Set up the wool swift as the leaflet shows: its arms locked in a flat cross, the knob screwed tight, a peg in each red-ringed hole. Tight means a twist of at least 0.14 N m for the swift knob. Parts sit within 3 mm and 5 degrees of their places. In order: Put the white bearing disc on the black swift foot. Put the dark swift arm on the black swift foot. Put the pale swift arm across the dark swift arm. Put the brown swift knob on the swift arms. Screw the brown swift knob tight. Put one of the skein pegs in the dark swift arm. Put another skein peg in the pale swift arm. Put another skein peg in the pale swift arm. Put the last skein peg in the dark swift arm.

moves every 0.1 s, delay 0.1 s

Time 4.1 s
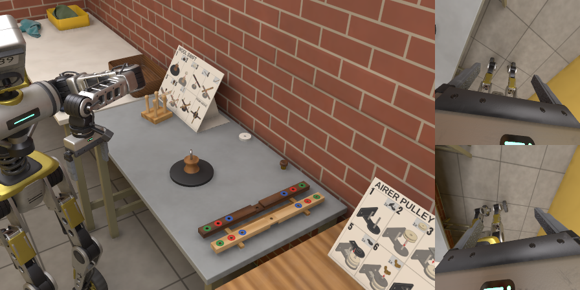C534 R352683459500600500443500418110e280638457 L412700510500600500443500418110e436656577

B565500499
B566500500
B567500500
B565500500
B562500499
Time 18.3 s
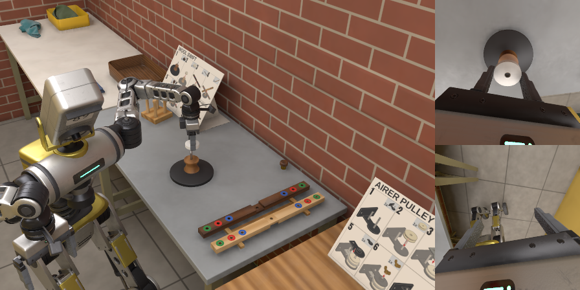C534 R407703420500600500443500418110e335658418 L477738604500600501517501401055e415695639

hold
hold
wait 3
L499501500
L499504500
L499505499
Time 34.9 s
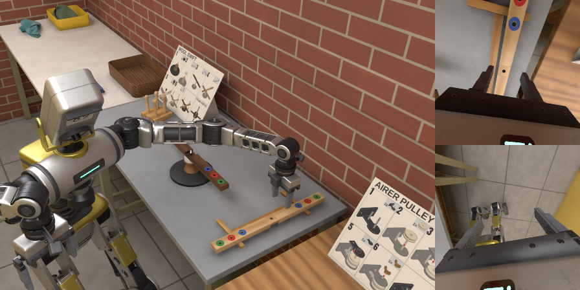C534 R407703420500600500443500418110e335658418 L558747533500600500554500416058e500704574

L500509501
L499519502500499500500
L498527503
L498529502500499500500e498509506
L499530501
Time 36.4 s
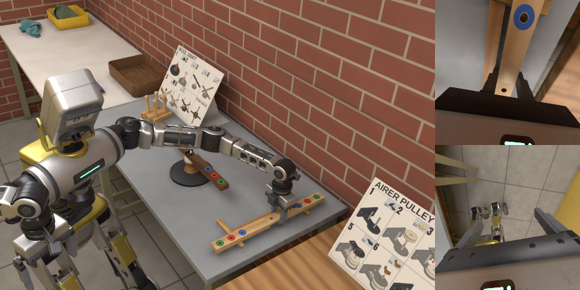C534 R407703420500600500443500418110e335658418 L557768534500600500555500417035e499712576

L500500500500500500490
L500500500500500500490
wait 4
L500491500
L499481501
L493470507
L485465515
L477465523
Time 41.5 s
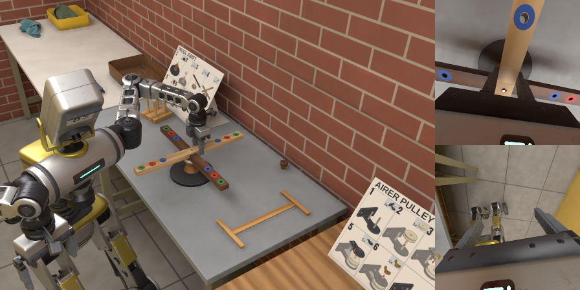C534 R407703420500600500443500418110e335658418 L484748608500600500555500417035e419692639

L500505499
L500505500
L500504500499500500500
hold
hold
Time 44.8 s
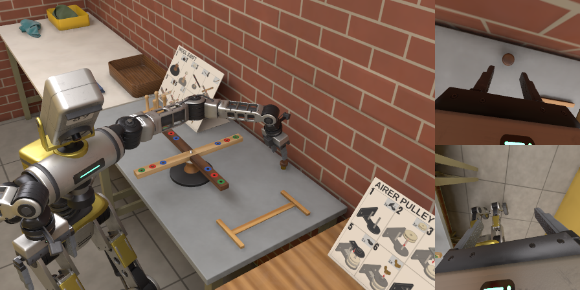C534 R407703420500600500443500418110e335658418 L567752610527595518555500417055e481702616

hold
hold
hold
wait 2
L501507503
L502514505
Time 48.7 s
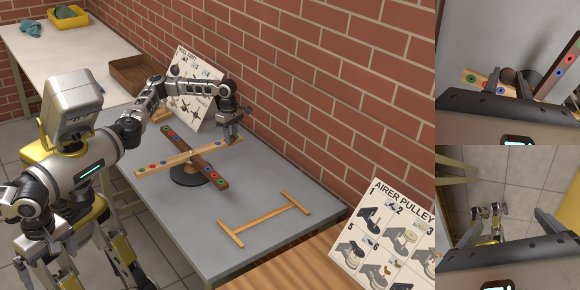C534 R407703420500600500443500418110e335658418 L511733607509598485423497436032e437693639

L449498494493534499500e461508504
L450503494493534498500e461511502
L453507494492532497500e461514500
L457508494492529496500e464515498
L466507496494523497500e471516497
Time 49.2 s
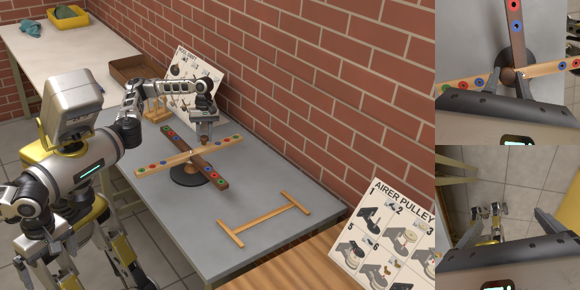C534 R407703420500600500443500418110e335658418 L485734604499595470400497493032e416699639

L478504497496515498500e483511497
L490502499498507499500
L497501500
hold
hold
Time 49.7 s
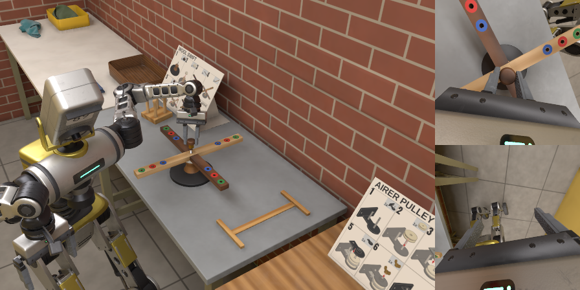C534 R407703420500600500443500418110e335658418 L477736603496594466401500512032e411702638

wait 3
L500501500
L500503500
L500505500
L500506500
L500506500
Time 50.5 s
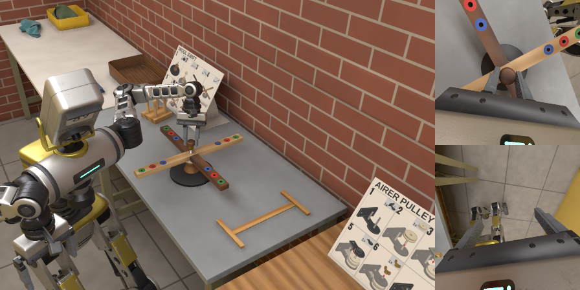C534 R407703420500600500443500418110e335658418 L477738603496594466401500511032e411703638

L500505501
L500505501
L500505500
L500506500
L500504500
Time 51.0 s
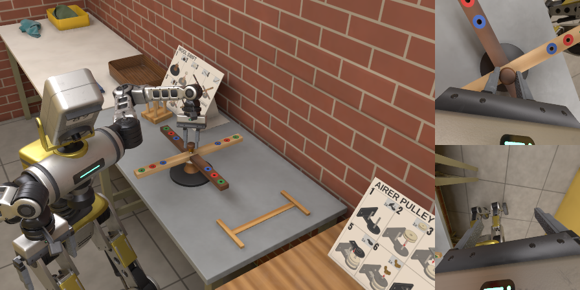C534 R407703420500600500443500418110e335658418 L477741602496594466401500512032e410703638

hold
hold
L500500500
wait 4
L500500500500500500512
hold
hold
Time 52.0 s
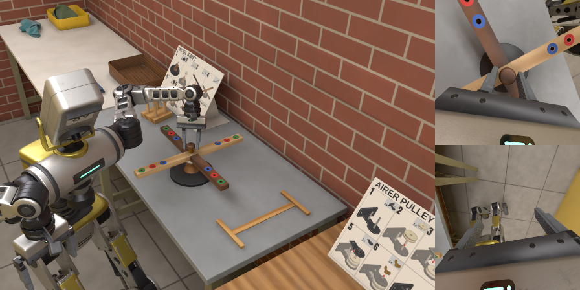C534 R407703420500600500443500418110e335658418 L477741602496594466401500512044e410703638

hold
L500501501503490503500
L500502502508470509500
L500501501512456512500e502478500
L500501501513452511500
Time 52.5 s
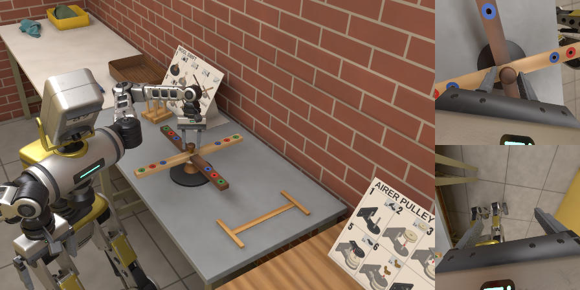C534 R407703420500600500443500418110e335658418 L477741603497597475404490473044e410697638

L501501501512451509500
L500500501512450507500e504480499
L500500501512450504500
L500500501511450502500
L500500500508450502500e506484498
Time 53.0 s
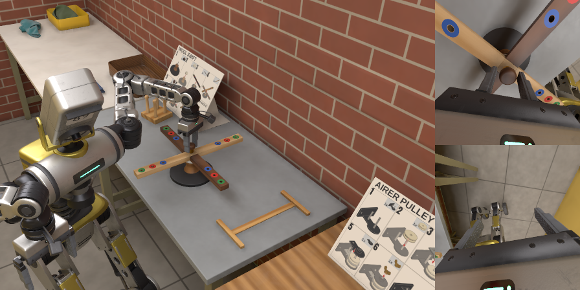C534 R407703420500600500443500418110e335658418 L477742604500600496467496406044e412685637

L500500500504450501500
L501500500501449500500
L500500500500449500500e499491498
L500500500500450500500
L500500500500450500500
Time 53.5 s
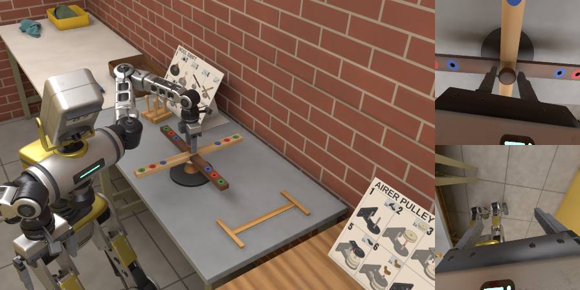C534 R407703420500600500443500418110e335658418 L477742604500600500558500419044e413679636

L500500500500450500500e499490497
L500500500500450500500
L500500500500449499500
L500500500500449499500e498500500
L500500500499450500500e499506502
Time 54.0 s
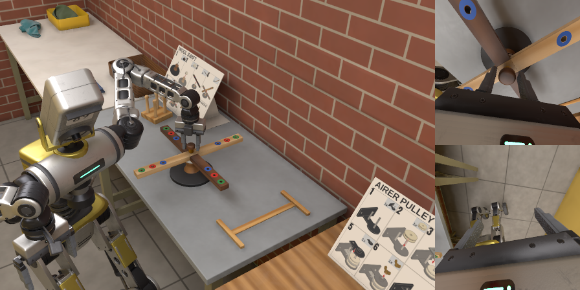C534 R407703420500600500443500418110e335658418 L477742603501600500600499501044e412675634

L500500500499450500500
L500500500500450500500e500490496
L499500500500450500500
L500500501500461500500
L500500500500481500500
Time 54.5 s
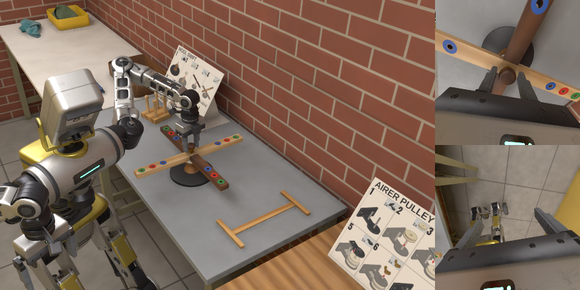C534 R407703420500600500443500418110e335658418 L477742604500600500567500574044e412671633

hold
L500500500
hold
L500500500500500500460
L500500500500500500460
L500500500500501500467
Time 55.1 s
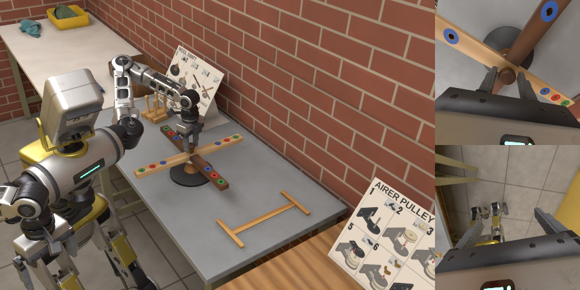C534 R407703420500600500443500418110e335658418 L477742604500600500560500580032e412670632

hold
L500500500500512500500
L500500500500532500500e500511505
L500500500500546500500
L500500500500551500500
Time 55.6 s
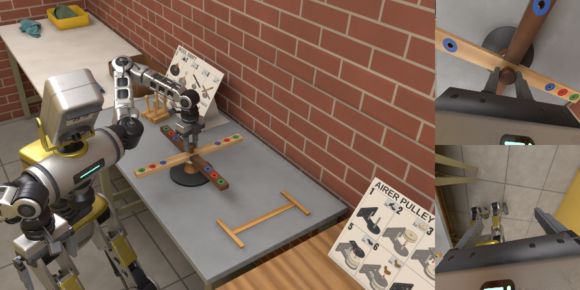C534 R407703420500600500443500418110e335658418 L477742604500600500582500557032e412673634

L500500500500552500500e501514504
L500500500500552500500
L500500500500551500500
L500500500500551500500e501512504
L500500500500552500500
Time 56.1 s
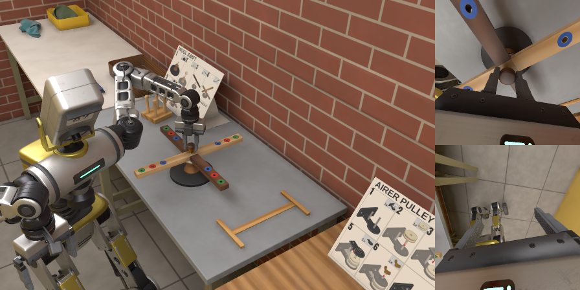C534 R407703420500600500443500418110e335658418 L477742604500600500593500464032e413680636

L500500500500552500500
L500500500500551500500e500511503
L500500500500551500500
L500500500500552500500
L500500500500552500500e502510502
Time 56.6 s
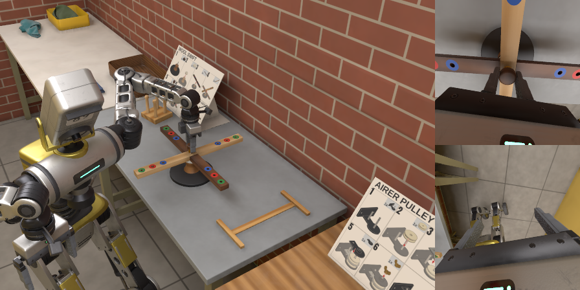C534 R407703420500600500443500418110e335658418 L477742604500600500523500403032e413685637

L500500500500552500500
L500500500500552500500e501510502
L500500500500551500500
L500500500500551500500
L500500500500552500500e502509501
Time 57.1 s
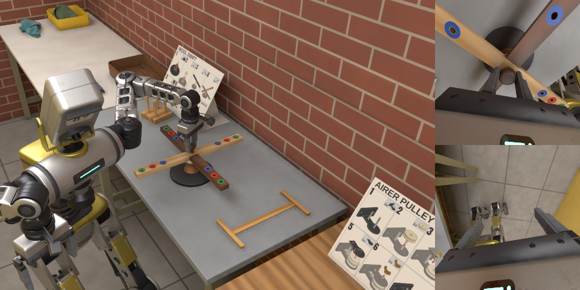C534 R407703420500600500443500418110e335658418 L477742604500600500432500426032e414690638

L500500500500552500500
L500500500500552500500e502510501
L500500500500552500500
L500500500500551500500
L500500500500551500500e502507500
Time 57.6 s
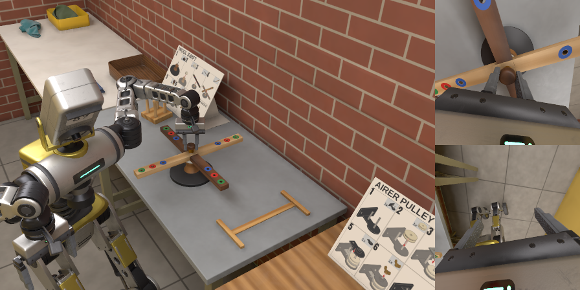C534 R407703420500600500443500418110e335658418 L477742604500600501401500515032e414694639

L500500500500552500500
L500500500500552500500e500509501
L500500500500552500500
L500500500500552500500
L500500500500551500500e502506500
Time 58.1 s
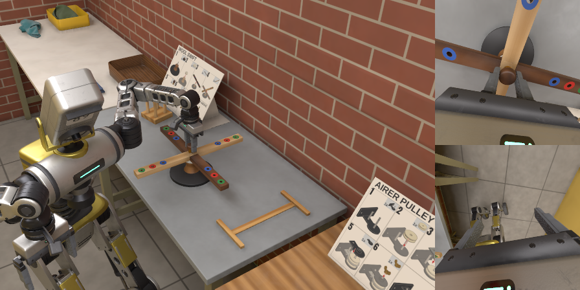C534 R407703420500600500443500418110e335658418 L477742604500600500458500591032e415698639

L500500500500551500500
L500500500500540500500
L500500500500519500500
L500500500500505500500
hold
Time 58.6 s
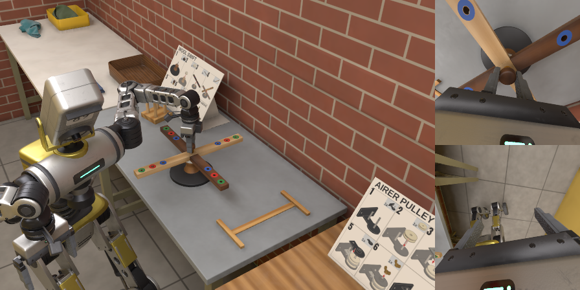C534 R407703420500600500443500418110e335658418 L477742604500600500521500598032e415699639

hold
L500500500500500500512
hold
hold
hold
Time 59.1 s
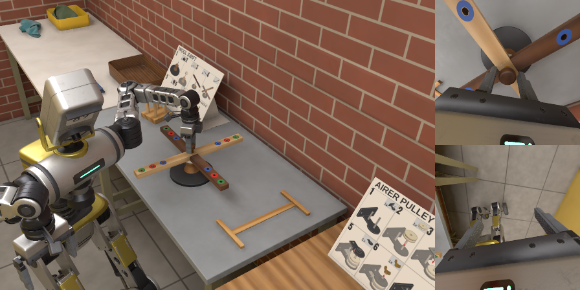C534 R407703420500600500443500418110e335658418 L477742604500600500522500598044e415699639

L500500500500488500500e500503500
L500500500500466500500
L500500500500452500500
L500500500500448500500e499495500
L500500500500447500500
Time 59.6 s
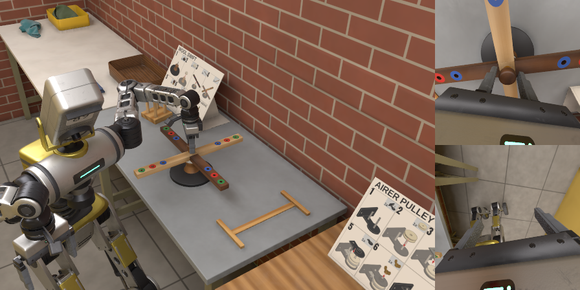C534 R407704420500600500443500418110e335658418 L477742604500600500460500592044e415698639

L500500500500447500500
L500500500500447501500e501493500
L500500500500447500500
L500500500500447500500e498495500
L500500500500446500500
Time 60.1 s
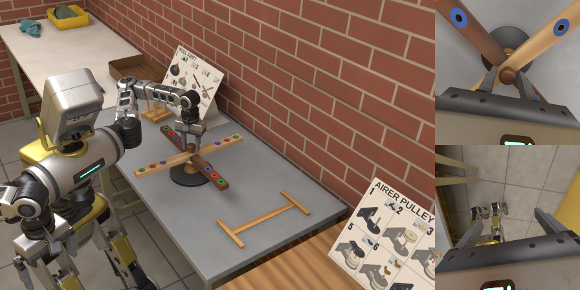C534 R407703420500600500443500418110e335658418 L477742604500600501403500525044e414695639

L500500500500446500500e500493499
L500500500500447500500
L500500500500447500500e499492499
L500500500500447500500
L500500500500447500500e499493499
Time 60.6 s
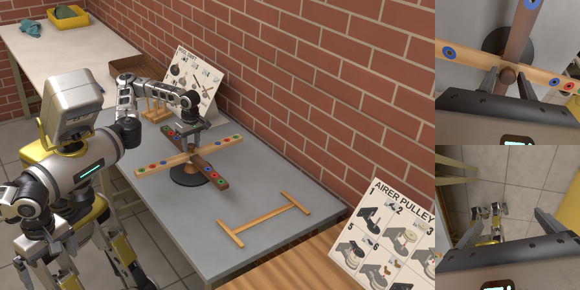C534 R407704420500600500443500418110e335658418 L477742604500600500427500432044e414690638

L500500500500447500500
L500500500500447500500e498493499
L500500500500447500500
L500500500500447500500
L500500500500447500500e497492499
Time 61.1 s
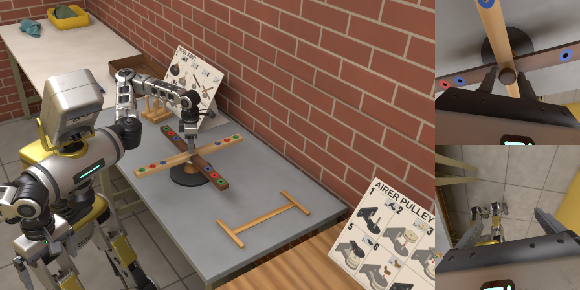C534 R407703420500600500443500418110e335658418 L477742604499600500528500404044e413684637

L500500500500447499500
L500500500500447499500
L500500500500447500500e499491498
L500500500499447500500
L500500500499447500500
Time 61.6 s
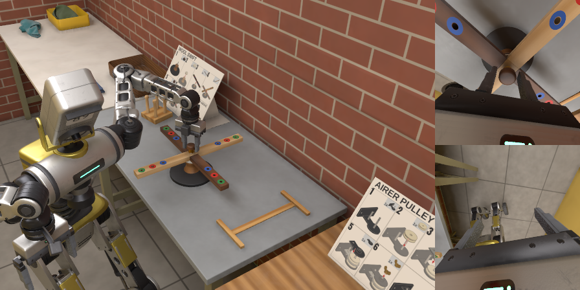C534 R407703420500600500443500418110e335658418 L477742604500600500593500463044e413680636

L500499500500447500500e500488496
L500500500500447500500
L500500500500447500500e500489496
L500500500500459500500
L500500500500480500500
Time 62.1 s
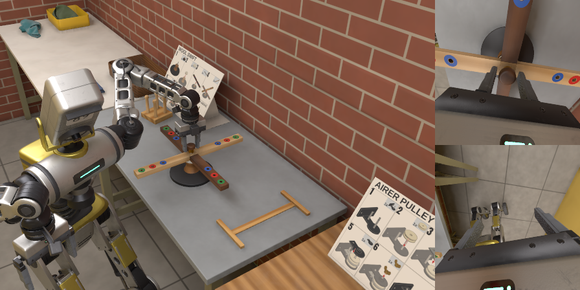C534 R407703420500600500443500418110e335658418 L477742604500600500579500561044e413673634

hold
hold
L500500500500500500460
L500500500500500500460
L500500500500500500460
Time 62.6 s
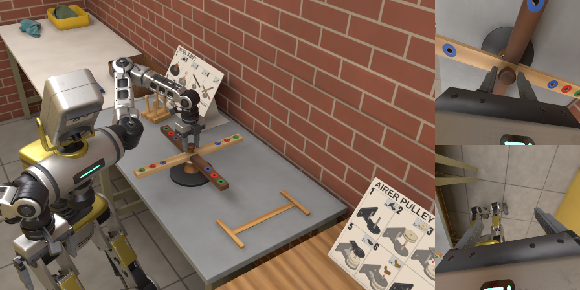C534 R407703420500600500443500418110e335658418 L477742604500600500576500565032e413673634

L500500500500500500490
L500500500500504500490
L500500500500523500490
L500500500500543500500e501512504
L500500500500551500500
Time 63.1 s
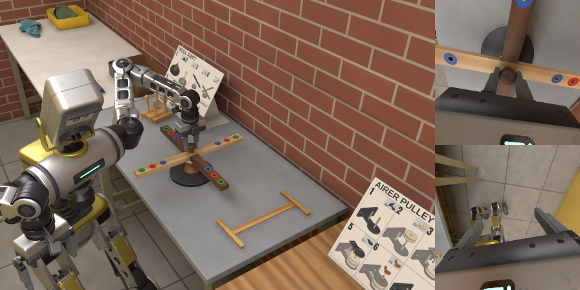C534 R407703420500600500443500418110e335658418 L477742604500600500593500536032e412675634

L500500500500553500500
L500500500500553500500e501513504
L500500500500553500500
L500500500500553500500
L500500500500554500500e501511503
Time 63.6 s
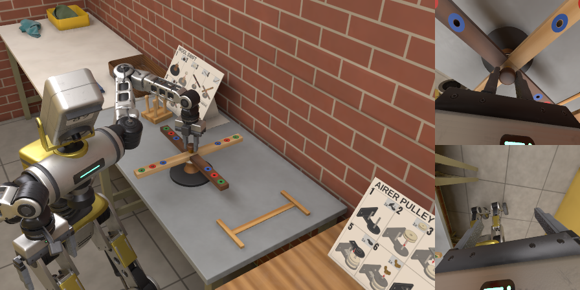C534 R407703420500600500443500418110e335658418 L477742604500600500581500441032e413681636

L500500500500554500500
L500500500500553500500e501512503
L500500500500553500500
L500500500500553500500
L500500500500553500500e501510502
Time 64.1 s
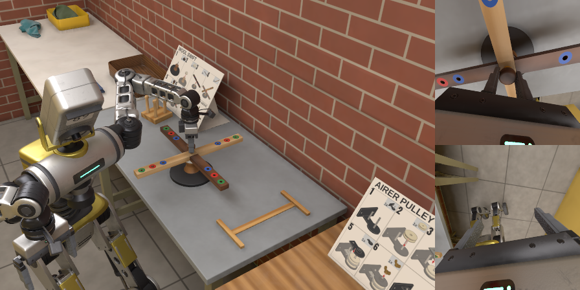C534 R407703420500600500443500418110e335658418 L477742604500600500503500400032e413686638

L500500500500554500500
L500500500500554500500
L500500500500553500500e502509501
L500500500500553500500
L500500500500553500500e501508501
